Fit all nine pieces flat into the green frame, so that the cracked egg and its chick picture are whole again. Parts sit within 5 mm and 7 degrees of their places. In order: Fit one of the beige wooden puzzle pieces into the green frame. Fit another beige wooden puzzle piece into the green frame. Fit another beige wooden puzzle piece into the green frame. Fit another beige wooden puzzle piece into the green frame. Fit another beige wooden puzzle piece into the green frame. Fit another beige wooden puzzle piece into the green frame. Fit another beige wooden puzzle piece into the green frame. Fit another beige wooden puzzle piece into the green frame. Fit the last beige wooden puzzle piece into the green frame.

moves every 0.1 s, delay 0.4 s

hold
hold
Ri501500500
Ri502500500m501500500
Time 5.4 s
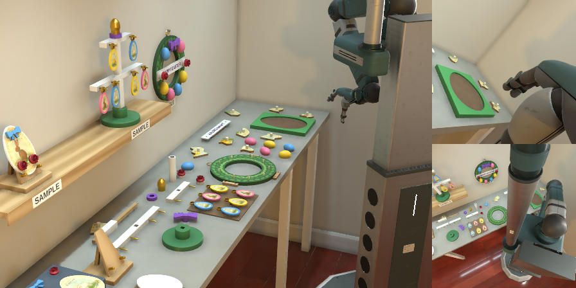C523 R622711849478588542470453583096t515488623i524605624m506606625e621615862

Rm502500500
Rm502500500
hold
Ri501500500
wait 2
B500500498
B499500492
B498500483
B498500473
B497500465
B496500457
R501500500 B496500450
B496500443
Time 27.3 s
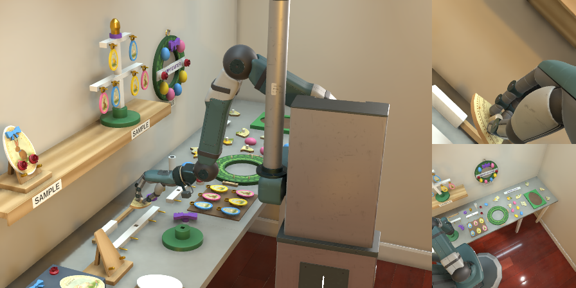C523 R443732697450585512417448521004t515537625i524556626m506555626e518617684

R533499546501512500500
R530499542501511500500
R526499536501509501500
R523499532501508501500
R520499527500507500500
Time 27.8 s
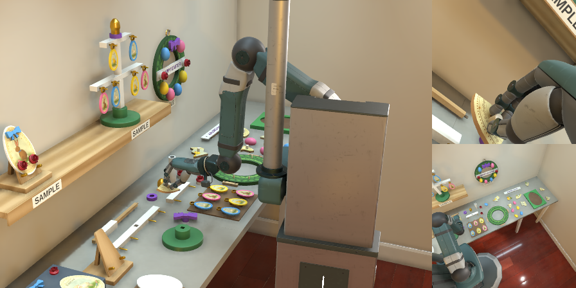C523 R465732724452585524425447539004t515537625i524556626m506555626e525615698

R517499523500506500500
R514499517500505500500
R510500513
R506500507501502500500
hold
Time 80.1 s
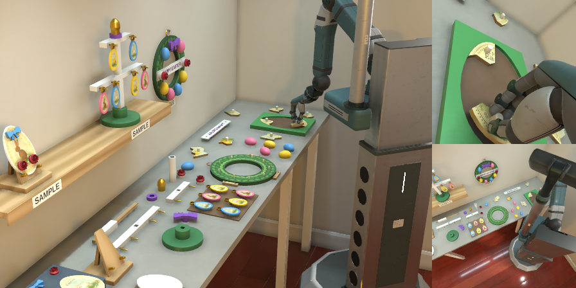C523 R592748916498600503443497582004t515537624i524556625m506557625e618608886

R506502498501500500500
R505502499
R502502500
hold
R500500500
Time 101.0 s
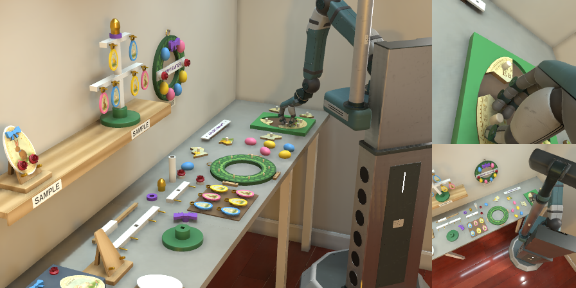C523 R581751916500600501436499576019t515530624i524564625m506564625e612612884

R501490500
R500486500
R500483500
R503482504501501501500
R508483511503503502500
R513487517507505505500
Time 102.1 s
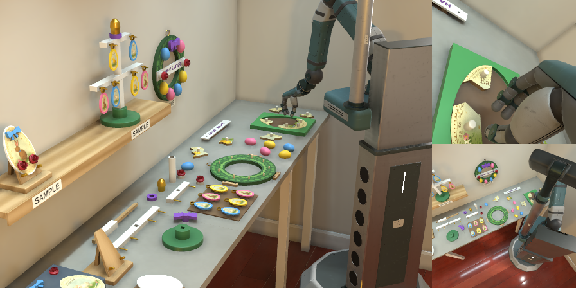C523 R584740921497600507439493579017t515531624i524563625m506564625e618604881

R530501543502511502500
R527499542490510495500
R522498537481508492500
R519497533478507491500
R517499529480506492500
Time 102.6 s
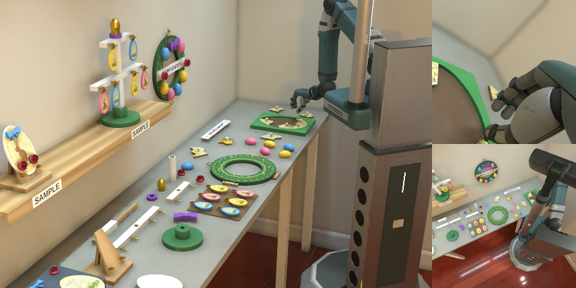C523 R595740936481591536456460580017t515531624i524563625m506564625e622615893

R516502526484505494500
R513508520490504496500
R509515512495502498500
R505518506
R503515503
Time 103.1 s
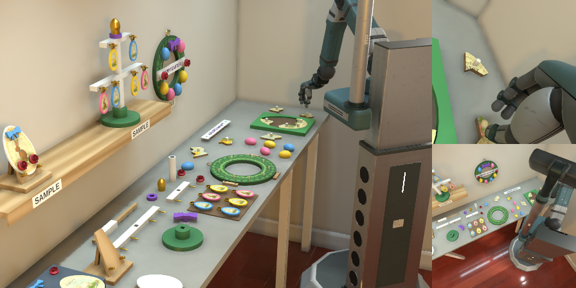C523 R606740954496599510466489593017t515531624i524563625m506563625e633608894

R502510501
hold
R500501500
hold
hold
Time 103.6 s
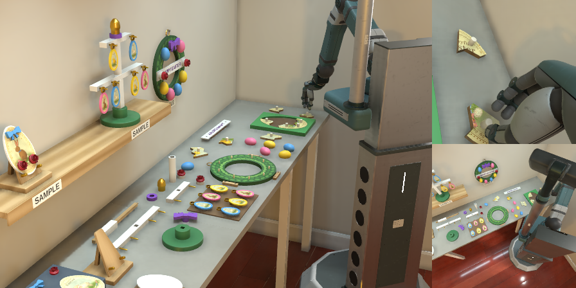C523 R610746959500600500469500595017t515531624i524563625m506563625e634614898

R500504501
R500509503
R500511503
R500511501
R500508500
R500506500t500504500i500495500m500496500
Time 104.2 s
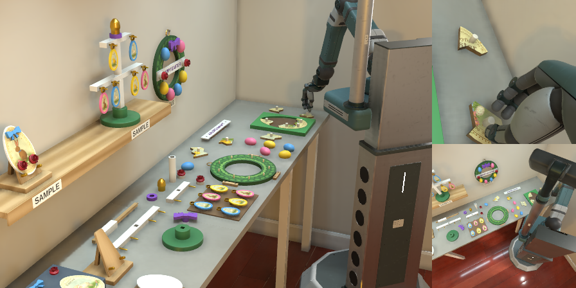C523 R610749960500600500469500595017t515531624i524563625m506563625e634616899

R500504501
R500502500t500504500i500495500m500496500
Rt500504500i500495500m500496500
Rt500504500i500495500m501496500
Rt500504500i500494500m500496500
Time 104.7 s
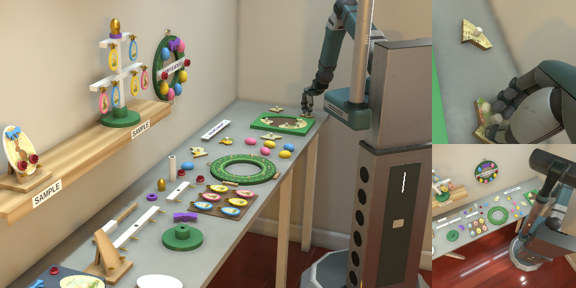C523 R610753960500600500469500595016t515531624i524562625m506563625e633620901

Rt500501500i500498500m500500499
Rt500505498i499498499m500498499
R500499500
R500493500t500506498i499497499m500497499
R500486500500500500500t500504499
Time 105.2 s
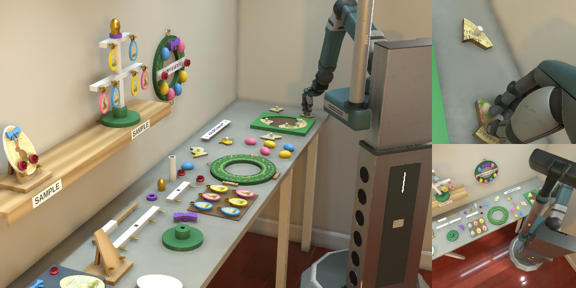C523 R610754961500600500469500595005t516536625i524555626m507557626e633620901

R500478500500499499500
R500473501500497498500i500498499
R499477501501493496500t501505499
R497485501502489493500
R496492501502484489500
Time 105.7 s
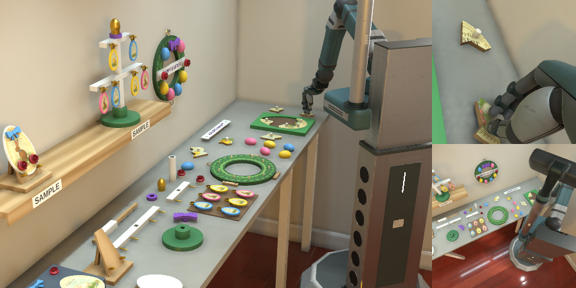C523 R610752960500600500469500595004t515537624i524554626m506558625e634618900

R496495502502479486500
R495495502501475483500
R494495502500472482500
R494496503498470481500
R495497503496469480500
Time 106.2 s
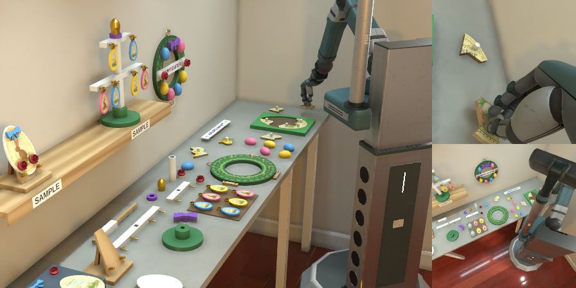C523 R610742961508600503458501591004t516537624i524554625m506557625e634611896

R495498503493468481500
R495499503491468482500i499497499m500497499
R496501503488468483500t500506498
R497502504486469484500m500496499
R497504504484469486500
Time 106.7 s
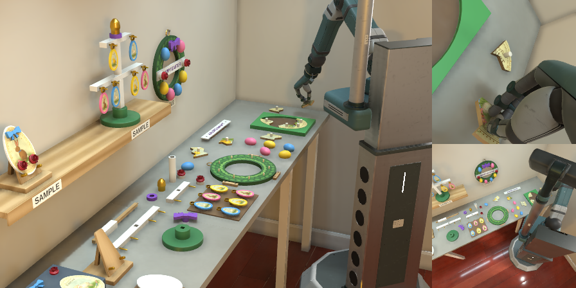C523 R608739963538591515420525555004t516537624i524554625m506557625e631611895

R497504504483470488500
R499502503484474490500
R500500503485478493500
R500500502487482495500
R500503502490486497500
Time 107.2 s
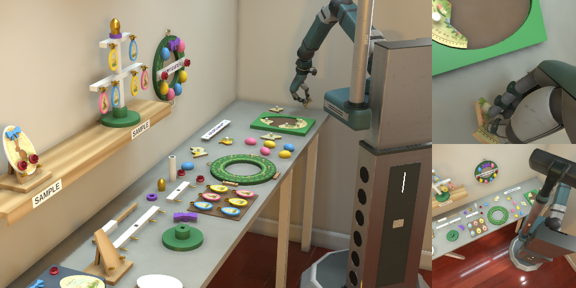C523 R607739965554581523417556497003t516537624i524554625m507557626e627619899

R500509502493491498500
R500515501496495499500
R500515500
R500512500500499500500
R500506500
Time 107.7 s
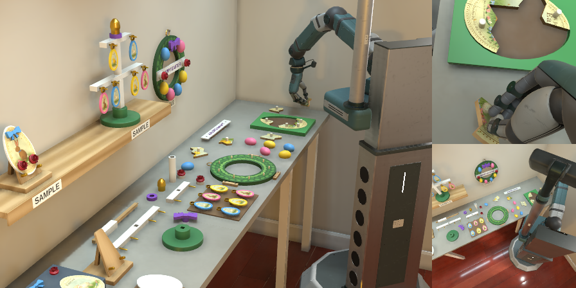C523 R606740967555580524434559453003t516537624i524554625m507557626e624632903

R500503500
hold
hold
R499503500
R499507500499499500500
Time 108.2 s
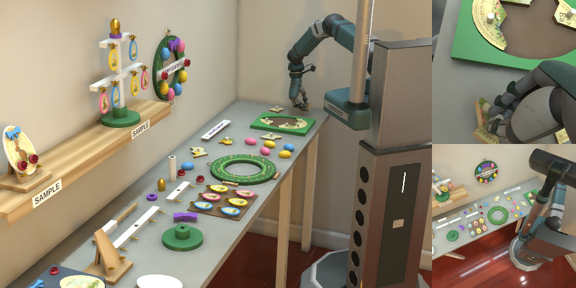C523 R606746967554581524438557447003t516537624i524554625m507557626e623639905

R499508500
R499507500499499500500
R499506500500499500500
R500504500500499500500t501504499i499498500
R500502500t500501500i500499500m500499500
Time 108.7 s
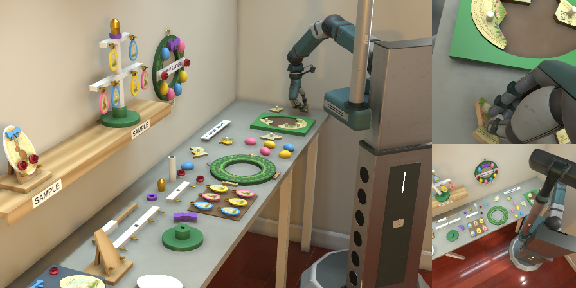C523 R606748967554581524438557447003t516537624i524554625m507557626e623640905

Rt500499500i500501500m500501500
Rt500497500i500503500m500504500
Rt500495500i500506500m500505500
Rt500491499i500512499m500509499
Rt499494500i500509500m500506500
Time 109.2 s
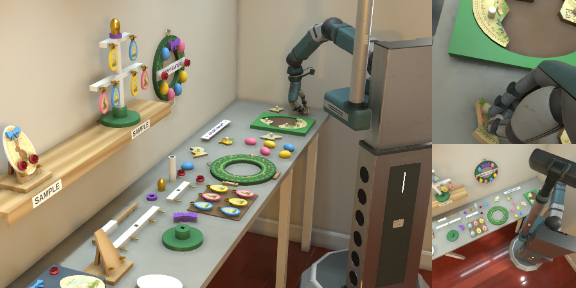C523 R606751967554581524439557445004t516537625i524554626m507557626e623643906

Rm500503500
hold
hold
R500499500t500502500i500498500m500499500
R500493500t501506499i499496499m500497499
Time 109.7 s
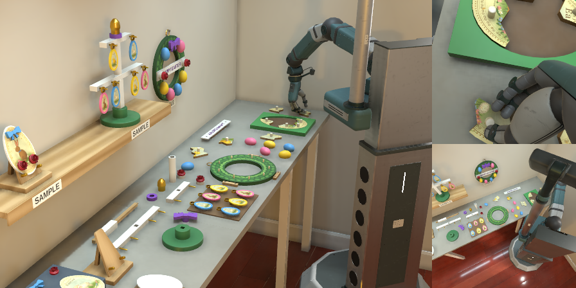C523 R606751967554581524439557445019t516530624i524562625m507564625e623643906

R500488500501501500500t500501500i500498500m500499500
R501488500503505501500t500504499i500497499m500498499
R501492499506509502500t500499500i501500500m500499500
R501495499509513503500i499500500
R501498500512517504500i500501500
R502499500515522507500
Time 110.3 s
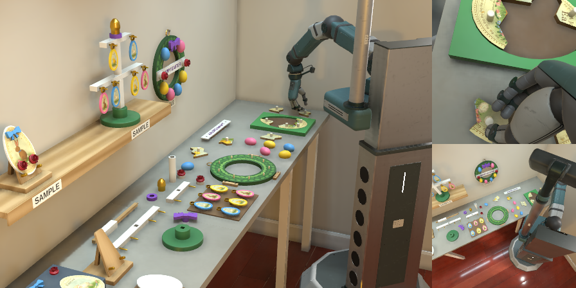C523 R606748967554581524438557446017t515531624i524563625m507564625e623641905

R502500500516527509500
R502500499517531512500
R503500499517533515500
R503499500516534517500
R503499500514535519500
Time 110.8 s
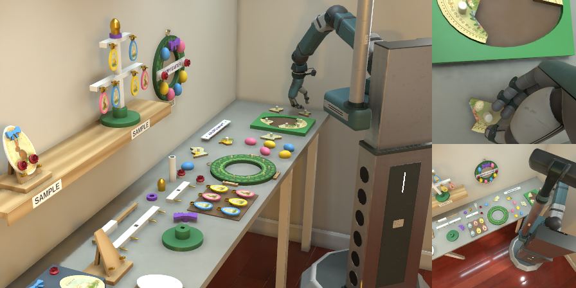C523 R606746967555580524422559481018t515530624i524563625m507563625e625629903

R503499501510535520500
R504499501508535521500
R504499501505534522500
R504499501502532521500
R504500502500528519500
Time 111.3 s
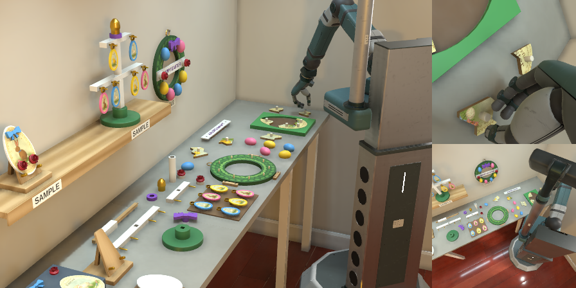C523 R608746966542589516417531547018t515530624i524563625m507563625e629619899

R504501501498524516500
R503500501498519513500
R502501501498515510500
R502503500498509506500
R501506500499505503500
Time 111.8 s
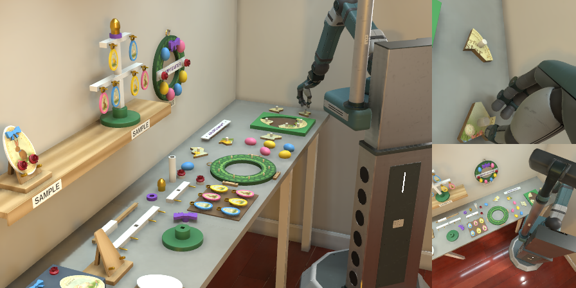C523 R608746967516599505448504585018t515530624i524563625m507563625e633616899

hold
hold
R501500500500500500500
hold
R500501500
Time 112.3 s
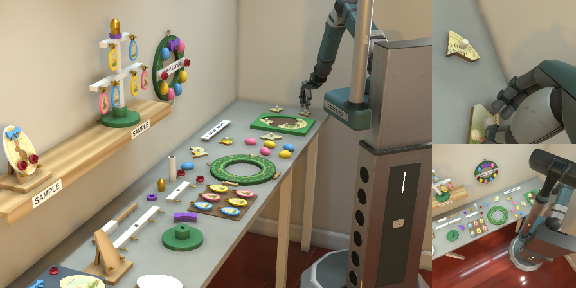C523 R609748967500600500469500595018t515530624i524563625m507563625e634617900

R500504501499503502500
R500508502499505503500
R501511502499505503500
R501511501500503502500
R500510501500502501500
R500508500
R500504500
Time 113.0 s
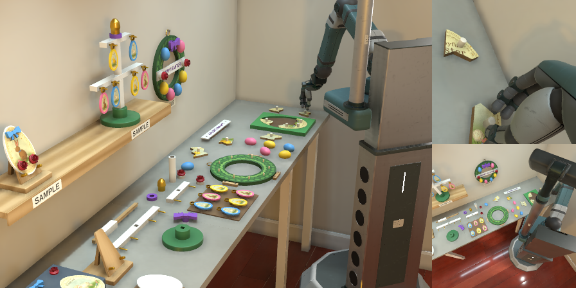C523 R609750967498600499473500596018t515530624i524563625m507563625e634619901

hold
hold
Rt500504500i500496500m500496500
hold
Rt500504500i500496500m500495500
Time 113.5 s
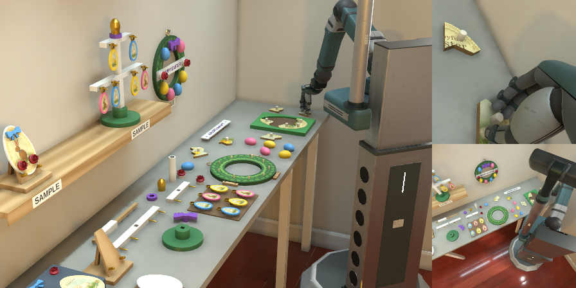C523 R609754967495600499476500597018t515530624i524563625m507563625e634623903

Rt500504500i500496500m500495500
Ri500496500m500495500
Rt500504500i500495500m500495500
Rt500499500i500495500m499500500
Rt500503499i499499499m500499499
Rt500506498i499499499m500498499
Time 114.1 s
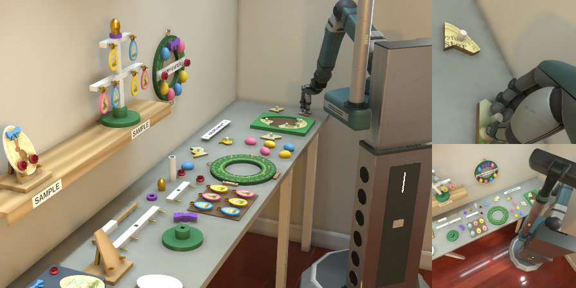C523 R609754967495600499476500597008t515535624i524559625m507558625e634623903

Rt500505498i499501499m500499499
R500496500t500505499i499498500m500498500
R500488500t500504499
R498479497500499500500m500497499
R495471493500498500500
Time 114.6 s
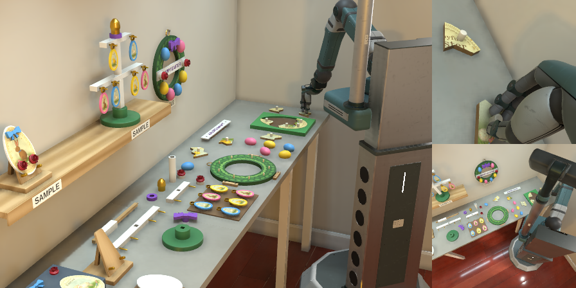C523 R609754967495600499476500597005t515536624i524556625m507555625e634623903

R488473483500495499500
R479483469500491498500
R473493461501489498500
R472498460501489498500i500497499
R474500464500489498500t500505499
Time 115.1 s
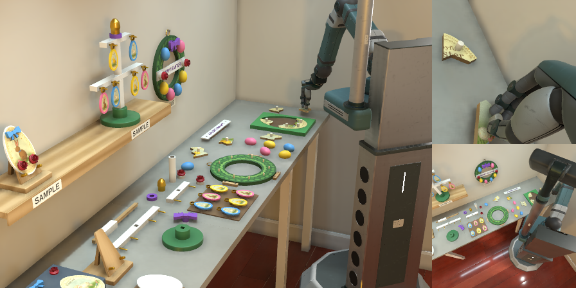C523 R608748967496600499475500597004t515536624i524557626m507555626e634616900

R477501468500490498500
R480503473500492499500
R484507478500494499500
R489510486500496500500
R495512494500498500500
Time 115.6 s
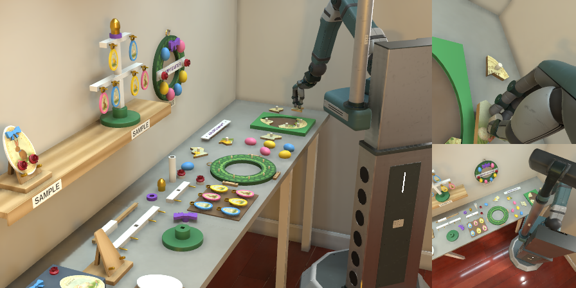C523 R597742950499600500459500591004t515536624i524556626m507555625e627609891

R498510498
hold
hold
hold
R499502501503497499500
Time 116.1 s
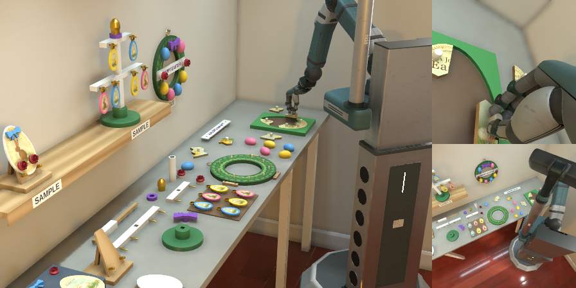C523 R589746939501600500449500586004t515536624i524556626m507555625e622610890

R499504501505494498500
R499506500504495499500
R500507500
R500506500
R501506500500500500500
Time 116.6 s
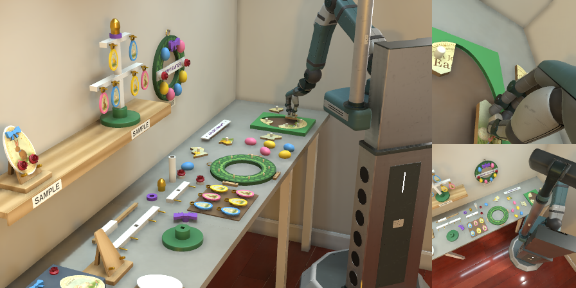C523 R589747939501600502447499585004t515536624i524556626m507555625e621611890

R502504500
R504502501
R504501501
R502502500500500500500
hold
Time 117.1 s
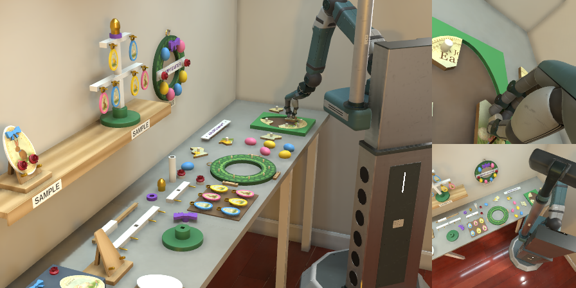C523 R589750939502600506444497583004t515536624i524556626m507555625e620614892

hold
hold
Rt500503499i499499499m500499499
Rt499500500i500499500m500499500
Rt500498500i500502500m500502500
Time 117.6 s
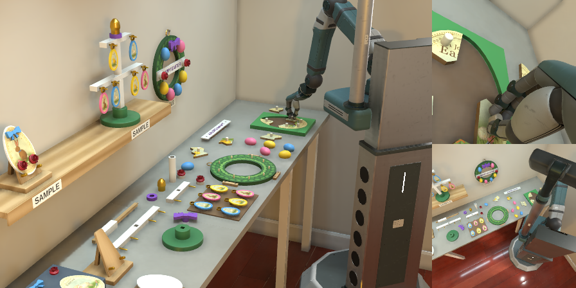C523 R590751939503600506444497583004t515536624i524556626m507555625e620615893

Rt500496500i500504500m500504500
Rt500493500i500508500m500509500
Rt500495500
Rt500498500i500503500m500504500
hold
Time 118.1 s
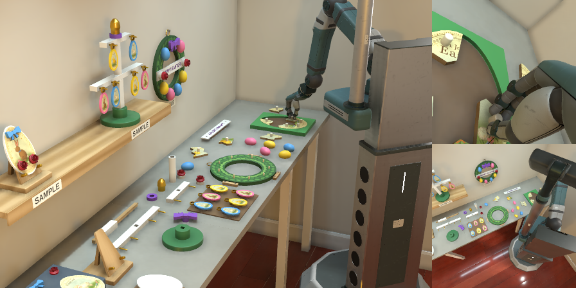C523 R590751939503600506444497583007t515535625i524557626m507556625e620615893

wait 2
R500498500
R500496500
R500492500
R500489500
R500487500
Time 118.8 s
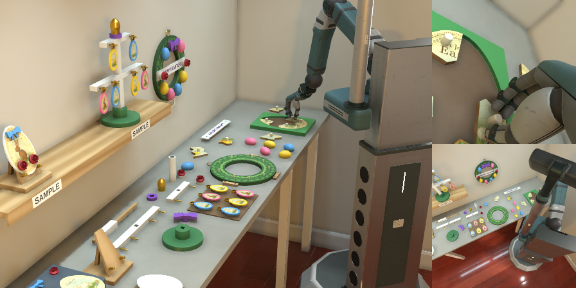C523 R590751939503600506444497583018t515530625i524563626m507563625e620615893

R500484500
R496481497500499500500
R489479492502497501500
R481483485505495503500
R475491480509494507500
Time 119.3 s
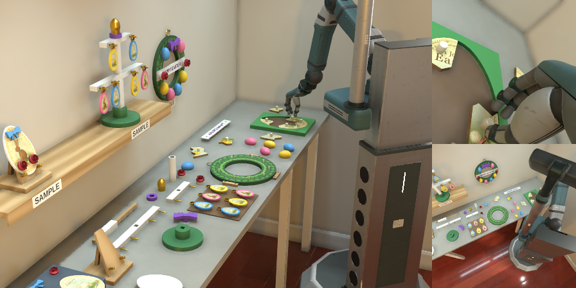C523 R590746939503600506444497583018t515530625i524563626m507563625e621611891

R472498476513493510500
R472502474516492513500
R472503472518492515500
R473503471518492517500
R472503469518492518500
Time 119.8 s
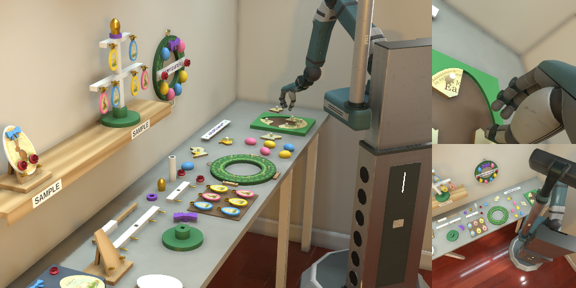C523 R581738933495599516439485577018t515530625i524563626m507563625e620606884

R468504466517490518500
R461504463512488515500
R453502460505487509500
R449500460498487501500
R450499462491488491500
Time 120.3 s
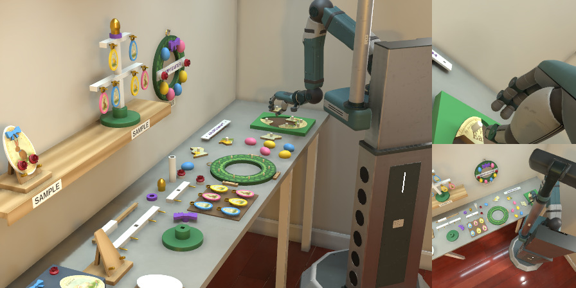C523 R567738921468586540438449560018t515530625i524563626m507563625e606619885

R455497467488489484500
R462496472487491481500
R466496476486493479500
R467497478486494478500
R468497477488494479500
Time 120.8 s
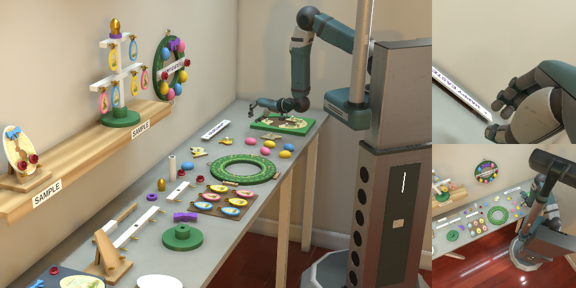C523 R541739900454583532429444543018t515530625i524563626m507563625e592625873

R468498477490494480500
R470501478492494484500
R474507479495495489500
R481513484497497494500
R490518491
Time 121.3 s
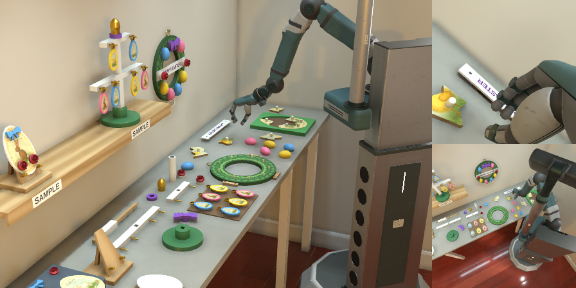C523 R524738887486599507410484541018t515530625i524563626m507563625e593611860

R497519496
R499516498500500500500
R500510499
hold
R500501500
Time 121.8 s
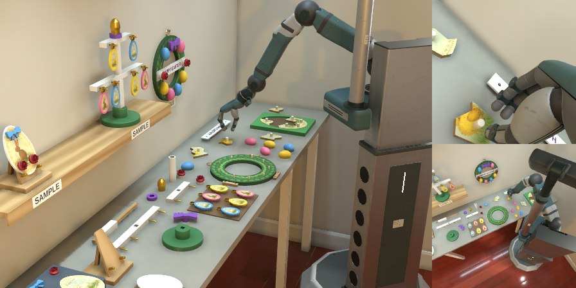C523 R515744880500600500407500536018t515530625i524563626m507563625e588616856

hold
hold
R499504500
R498509500
R498512500
R499511500
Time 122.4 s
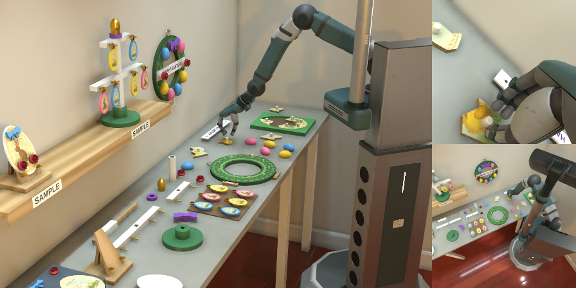C523 R514748879500600500407500536018t515530625i524563626m507563625e586620856

R500508500
R500506500t500506500i500494500m500495500
hold
R500502500t500506500i500494500m500495500
Rt500505500i500493500m500494500
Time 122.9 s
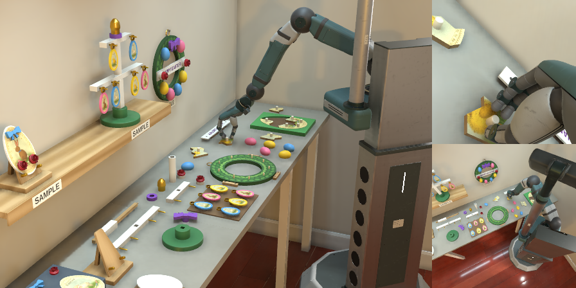C523 R514752879500600500407500536018t515530625i524563626m507563625e584624857

Rt500505500i500493500m500495500
Rt500502499i499497499m500499499
Rt500506498i499498498m499498498
hold
R500498500t501506498i499498499
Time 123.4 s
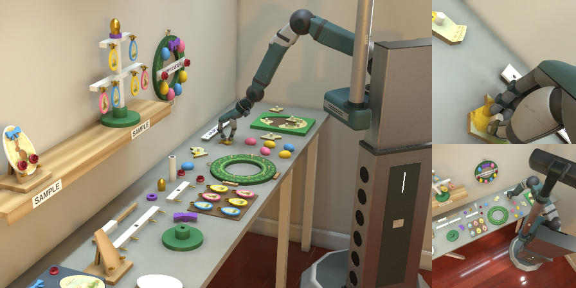C523 R514754879500600500407500536006t515536625i524557626m507558626e583625857

R500493500
R500486500
R501477501500501501500
R503472503499503501500
R506477507496507501500
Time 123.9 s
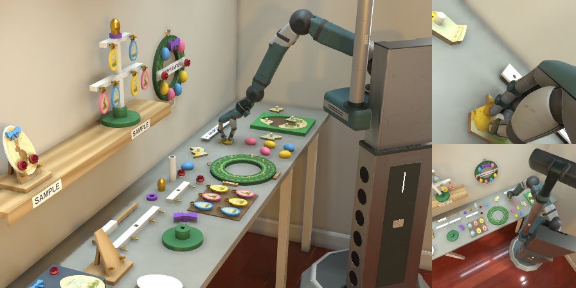C523 R514754879500600500407500536004t515537624i524555625m506557625e584625857

R509486511493512502500
R514493515490518503500
R518495518488522503500
R521496522485526502500
R523496525483530502500
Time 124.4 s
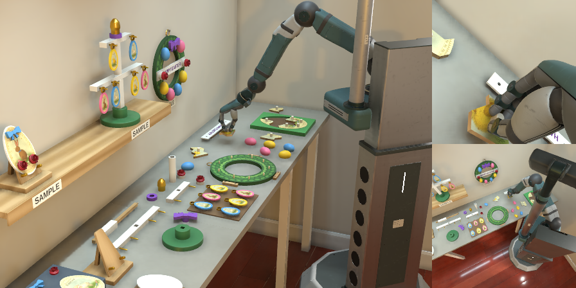C523 R515743881499600497409500540004t515538624i524556626m506557625e588617856

R526496527482533501500
R526496527482533500500
R526497526482533498500
R524498525483532496500
R521497523485529495500
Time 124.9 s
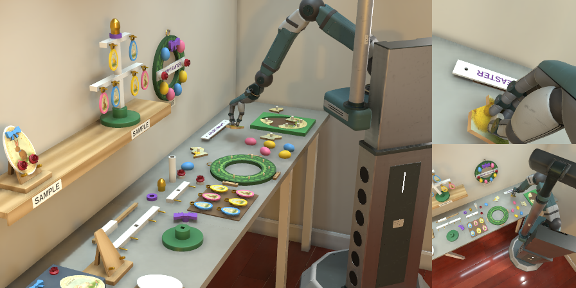C523 R523740888490597479429508570004t515538624i524556626m506557625e593613862

R519498519487525495500
R515501516490520495500t500504499i499497499
R511504512492516496500
R507510508495510497500
R505515504497506498500
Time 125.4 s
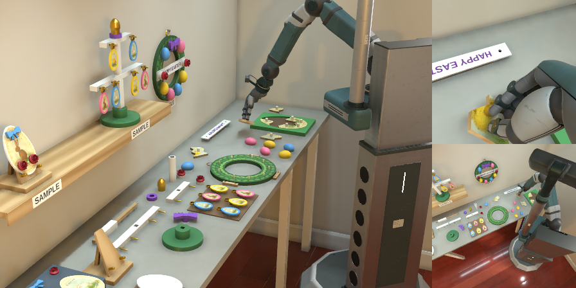C523 R536738901472587459485538591004t515538624i524556626m506557625e599610869

R503516502
R501512501
R500507501
hold
hold
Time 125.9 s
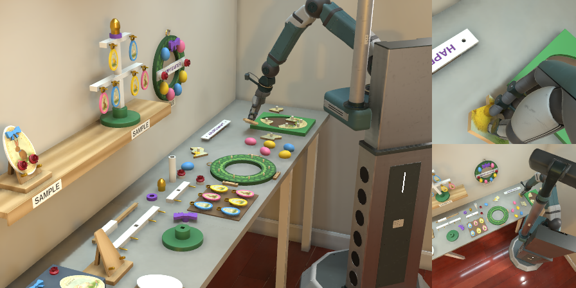C523 R540741906466583456509550586004t515537624i524555626m506557625e600613873

hold
R501504500501498500500
R501508500502497501500
R500509500502497501500
R500507500502498501500
R500506500502498501500
